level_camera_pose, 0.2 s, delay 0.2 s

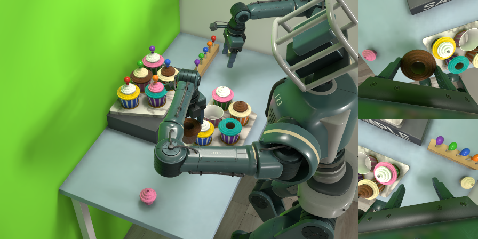R 171 1224 1525, -17 99 -1, -17 -2 99, 71. L 12 1207 1141, 0 100 -1, 82 0 57, 84. Base. Camera 1381, -1 72 70, 100 2 0
R543806631483599499483498599071 L503802535500600499582500557084 B500500500

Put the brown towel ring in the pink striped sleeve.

R547811655503600502474498596071 L514797556500600500582500557082
